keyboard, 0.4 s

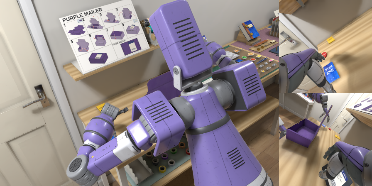R 192 809 1307, 0 100 1, -94 0 -34, 44, tips 15 17 124, 22 76 126, 4 77 125, -13 76 121. L -267 859 946, -1 100 2, 59 2 -81, 96, tips 16 14 123, 21 -107 124, 4 -108 125, -13 -108 121. Base. Camera 1736, -7 56 82, 99 12 0

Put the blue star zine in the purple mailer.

R> x1 B 40 23 -1.1
